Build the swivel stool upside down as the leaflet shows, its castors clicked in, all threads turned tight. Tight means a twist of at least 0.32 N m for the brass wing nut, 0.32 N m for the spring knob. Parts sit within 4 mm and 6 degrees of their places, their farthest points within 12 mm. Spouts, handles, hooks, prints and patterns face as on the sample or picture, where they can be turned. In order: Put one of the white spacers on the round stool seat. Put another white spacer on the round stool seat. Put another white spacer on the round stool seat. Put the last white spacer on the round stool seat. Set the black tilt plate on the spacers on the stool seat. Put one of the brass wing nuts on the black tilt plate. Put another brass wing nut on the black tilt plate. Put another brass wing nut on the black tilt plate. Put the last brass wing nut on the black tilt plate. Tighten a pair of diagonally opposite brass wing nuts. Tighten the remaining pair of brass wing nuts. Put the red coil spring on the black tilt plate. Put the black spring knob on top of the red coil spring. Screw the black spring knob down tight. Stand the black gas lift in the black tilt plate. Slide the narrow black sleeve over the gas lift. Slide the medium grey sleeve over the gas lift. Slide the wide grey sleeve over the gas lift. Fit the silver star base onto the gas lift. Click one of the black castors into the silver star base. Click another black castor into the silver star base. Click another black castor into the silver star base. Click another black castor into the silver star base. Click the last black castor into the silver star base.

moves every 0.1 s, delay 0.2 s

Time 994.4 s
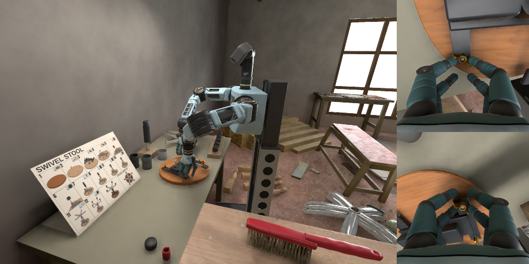C520 R482655562500600500584500554017t519483631i519516631m481517631r481483631e509559621 L492655494500600500571500570018t519517631i519483631m481483631r481517631e509560432

R512499500500573500500r500501499e502502503 L489499499500575500500e498502502
R512499498500573500500e501502502 L489499501500575500500i500502500
R511500496500573500500m500499499 L490499504500575500500t499499500
R509499495500565500500 L491499505500567500500t499500500
R504496499500526500500 L497496503500527500500
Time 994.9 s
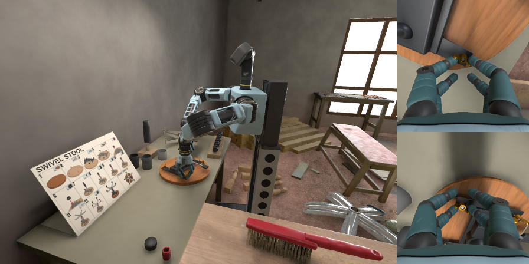C520 R486655562500600500591500458017t519483631i519516631m481517631r481483631e510560623 L488655493500600500597500476017t519517631i519483631m481483631r481517631e509559432

R499492503500480500500r500502500 L504492499500481500500
R493489505500444500500 L510489497500445501500
R491487505500427500500e499486500 L513487497500427501500
R488488503500421500500r500499500 L513489499500421500500i500500499e508502491
R488491501500420500500r500499500 L513491502500419500500i500499500
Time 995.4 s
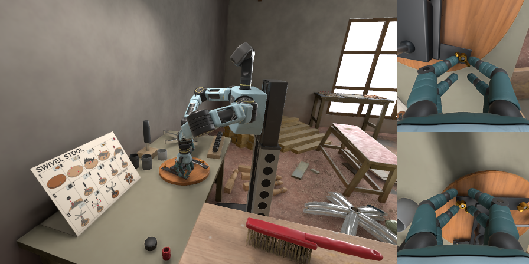C520 R486653562500600500589500455017t519483631i519516631m481516631r481484631e511560624 L488653493500600500596500471017t518517631i519484631m481483631r481517631e509559432

R488494498500419500500m500500501 L512494505500419500500
R489497495500418500500 L511496508500419500500
R491498492500418500500 L509498510500418500500
R493499490500418500500 L508499511500418500500e497510505
R496499489500419500500 L505500512500418500500
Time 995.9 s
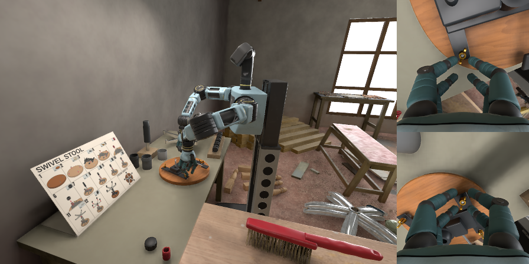C520 R481650562500600500580500560017t519483631i519516631m481516631r481483631e510556622 L492650495500600500569500572017t518517631i519484631m481483631r481517631e511561429

R498499488499419500500 L502500513500419500500
R501500488499419500500e496499490 L499501513500419500500
R503502488499418500500e496499489 L496502512500419500500
R506507489499418500500 L494506511500418500500
R507511491500426500500 L493511508500426500500e496513509
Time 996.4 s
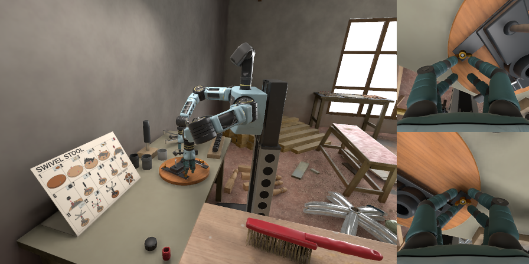C520 R480650557501600500482500598017t519483631i519516631m481516631r481483631e508557618 L493650499500600500465500594017t518517631i519484631m481483631r481517631e510565431

R504514496500468500500 L498513504500468500500
R499513502500516501500 L503513499500516501500
R496509508500554501500 L507509494500554501500
R496504511500573501500 L508504491500573500500
R498501513500579500500m500500499 L507501489500579500500e501487495
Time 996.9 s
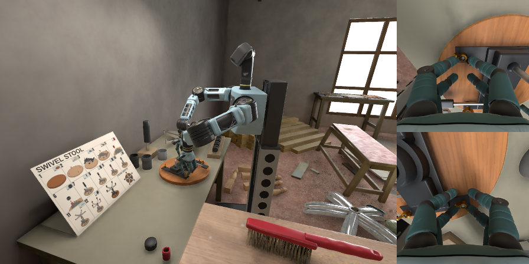C520 R481654555500600500435500576017t519483631i519516631m481517632r481483631e507558614 L492654501500600500423500564018t518517631i519483631m481483631r481517631e509570433

R500501513500581500500 L505500488500581500500e501485495
R503500513500582500500m500499499 L501500488500581500500
R506500512500582501500 L499500488500581500500t501499500
R508500511500582501500e504498510 L496500489500582500500
R510500509500581500500m500499500r500501500e504501509 L493500490500582500500i500502499
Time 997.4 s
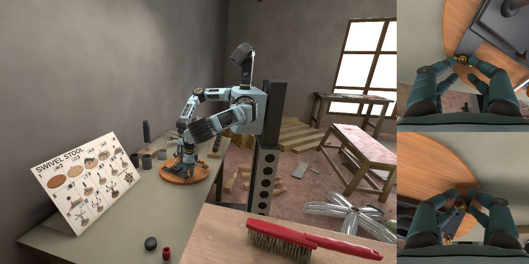C520 R480655560500600500537500593017t519483631i519516631m481517631r481483631e508560619 L493655497500600500520500598018t518517631i519482631m481483631r481517631e510565431

R512499507500581500500e504500509 L491500492500582500500
R513499504500582500500 L489499494500581500500
R514500501500582500500 L488499497500582500500t499500499e492488509
R513500499500582500500r500502500 L488499501500582500500e493493508
R513500496500582499500 L488499503500582500500e494498507
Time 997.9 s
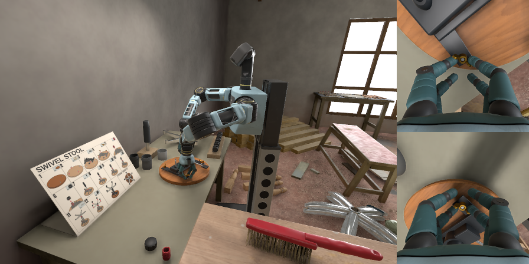C520 R484655563499600500600501508017t519483631i519516631m481517631r481483631e510560623 L490655493500600500597500525018t519517631i519483631m481483631r481517631e510561430

R511499495500573499500 L490499505500573500500i500502499
R505496498500532499500 L496496503500532500500
R499493502500484500500 L504492500500484500500m500501500r500498499
R494489505500446500500e499489500 L510488497499446500500t500496499i500506498m500506498r500493497
R491487505500428500500m500499500r500502499e499487500 L513487497499428500500t500493498i500511496m500511496r500487495
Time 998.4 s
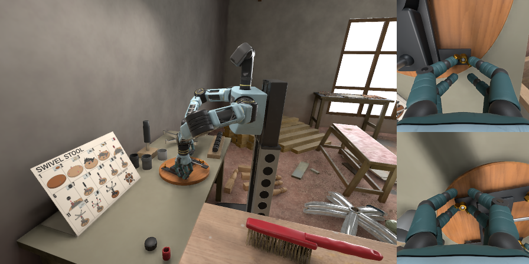C520 R487655561500600500571500429017t519483631i519516631m481517631r481483632e511563624 L486655494501600500582500443018t518517631i519483631m481483631r481516631e508559433

R488488503500421500500r500500499e498486498 L513489499500421500500t500492497i500514495m500514495r500486495
R487491501500419500500m500500501r500499500e497490495 L513491502500419501500t500503501i500495502m500496502r500506502
R488494497500418500500m500501500e496492493 L512494505500419501500
R490496495500419500500 L511496507500418500500
R491498492499419500500 L509498509500419500500e499508502
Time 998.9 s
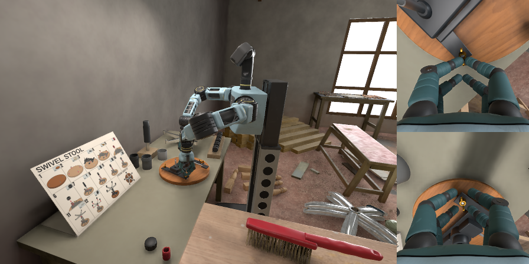C520 R483650563500600500598500519017t519483631i519516631m481516631r481484631e511558624 L491650494500600500593500536006t518513629i519491629m481490629r481509629e511560429

R493498490499419500500 L507499511500418500500
R495499489499418500500 L505500513500419500500
R498500488500418500500 L502500514500418500500m500499500
R501501488500418501500 L499500513500418500500
R503502488499419501500 L497502512500418500500e495512509
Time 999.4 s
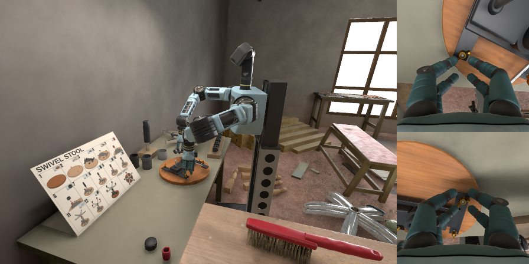C520 R480650559501600500526500597017t519483631i519516631m481517631r481483631e509557620 L493650497500600500509500600017t518516631i519484631m481484631r481516631e511564429

R506507489499419500500 L494507510500419500500e495512509
R508511491500423500500 L493511509500423500500
R507510494500443500500 L494510507500443500500
R504506497500467500500
R502502499
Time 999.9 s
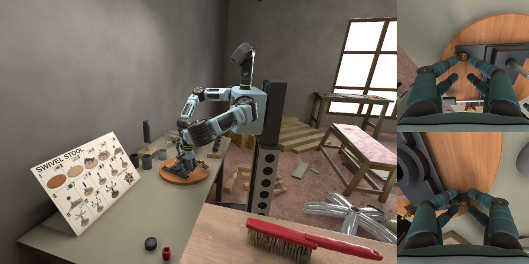C520 R481652555500600500426500568017t519483631i519516631m481517631r481483631e507559616 L492652502500600500416500554017t518516631i519484631m481483631r481516631e510569432

hold
hold
hold
R498503503500525500500e500500500 L504503498500525500500
R495506506500550500500 L507506495500549500500
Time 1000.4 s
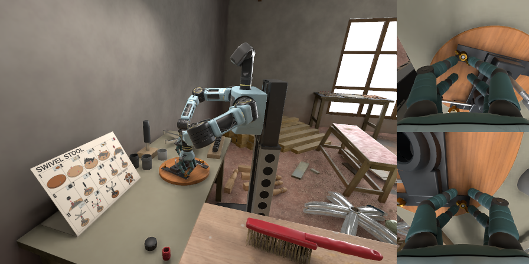C520 R482653554500600500415500552017t519483631i519516631m481517631r481483631e507559615 L491653502500600500407500537017t518516631i519484631m481483631r481516631e510571433

R494506509500570500500 L509506492500570501500
R495504511500578500500 L509504491500577500500e501490496
R498502513500580501500m500499500 L507502489500580500500e501486495
R500500513500581501500 L504500488500581500500e501485495
R503500513500581501500m500498500 L501500487500582500500t500500501i500501500e501485495
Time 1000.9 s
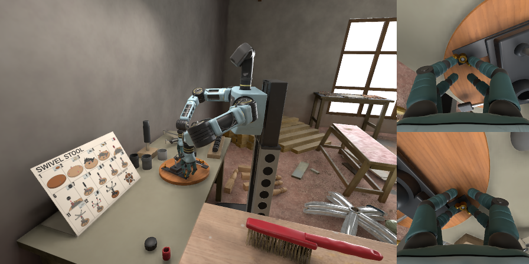C520 R480655557501600500471500596017t519483631i519516631m481518631r481483631e507560616 L493655500500600500455500589018t519517631i519483631m481483631r481516631e510570432

R506500512500582500500r500501500 L499500488500582500500
R509500511500582500500 L496500489500582500500
R510500509500582500500 L493499490500581500500t500499500
R512500506500581500500e505503510 L491499492500581500500i500502500
R513500504500581500500r500502499e504502508 L489499494500581500500
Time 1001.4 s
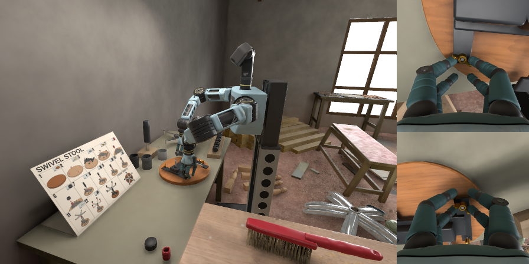C520 R481655562500600500573501568017t519483631i519516631m481517631r481482632e509561621 L493655495500600500560500580019t519517632i519482631m481483631r481516631e510564430

R513500501500581499500 L488500498500582500500e492488508
R513500499500582499500 L488500500500582500500e491487509
R512499496500582499500r500502499 L488499503500582500500t500499499
R511499495501574500500 L490499505500574500500i500502499
R505496498500532500500 L496496503500532500500
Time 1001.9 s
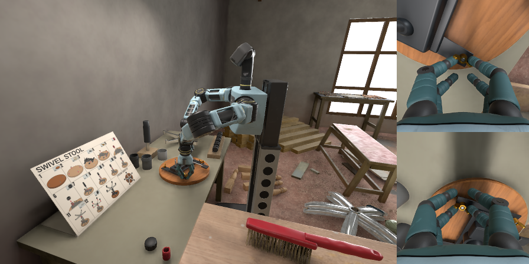C520 R486655562500600500593500464017t519483631i519516631m481517631r481483631e511562624 L488655493500600500598500481017t519517632i519483631m481483631r481516631e509560431

R499492502500484500500 L504492500500484500500
R494489505500446500500m500498500 L510488497500446500500
R491487505500428500500m500499500e498486500 L513487497499428500500e510501489
R489488503500421500500r500500501e497487497 L513489499499421500500i500499500e508503491
R488491501500419500500m500501500e496489494 L513491502500419500500t500501500e506504494
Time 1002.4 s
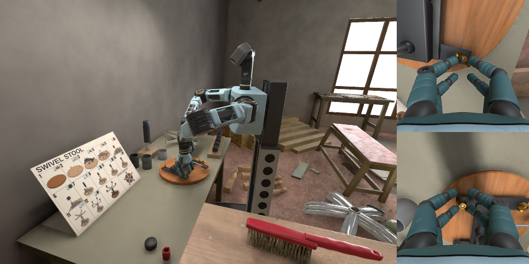C520 R486653562500600500589500455017t519483631i519516631m481516631r481484630e512563625 L488653494500600500596500471015t519516631i519485631m481483631r481516631e508558432

R488494498500418500500e496493492 L512494505500419500500e504506495
R489496495500419500500e495495490 L511496507500419500500e502509499
R491498492500419500500e494497489 L510498510500419500500e499510503
R493499490499419500500e494499488 L508499511500418500500e498511504
R495499489499418500500e495499488 L505499513500418500500e496511506
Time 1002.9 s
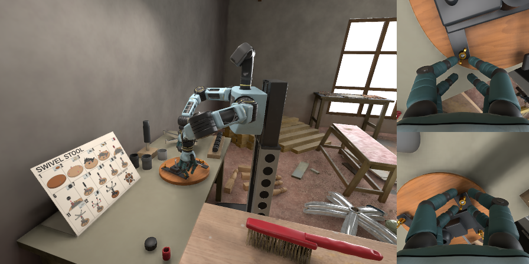C520 R482650562500600500580500560017t519483631i519516631m481516631r481484631e510559623 L492650495500600500569500572017t519517631i519484631m481483631r481516631e511560429

R497499488499418500500 L502500513500418500500
R500500488499418501500 L499501513500418500500
R503502488499419501500 L496502512500418500500
R506507489500419500500 L493507511500419500500
R508512491500427500500 L493511509500427500500e496514509
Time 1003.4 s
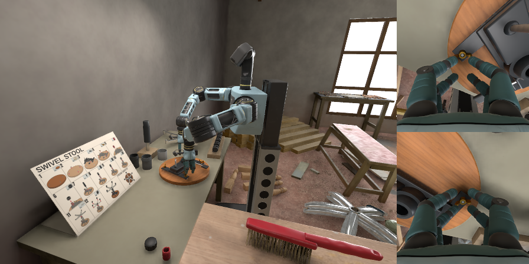C520 R480650557500600500482500598017t519483631i519516631m481517631r481484631e508558619 L493650499500600500465500594017t519517631i519483631m481483631r481516631e510564431

R504514496500468500500 L498514504500468500500e496507507
R499513502500516500500 L503513498500516500500
R496508508500554500500e502506504 L507509494500554501500
R496504511500573500500e502504505 L508504491500573501500t500499500
R498502513500579501500r500500499 L507501489500579501500
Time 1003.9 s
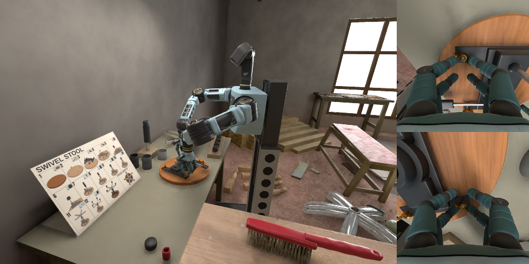C520 R481654555501600500436500576017t519483631i519516631m481517631r481484632e507561616 L492655501500600500423500564018t519517631i519483631m481483631r481516631e509569434

R500501513500581501500 L505500488500581500500
R503500513500581501500 L501500487500581500500
R506500512500581500500 L498500487500581500500e500486498
R508500511500581500500 L495500489500582500500
R510500509500582500500m500499499e505503510 L493499490500582500500
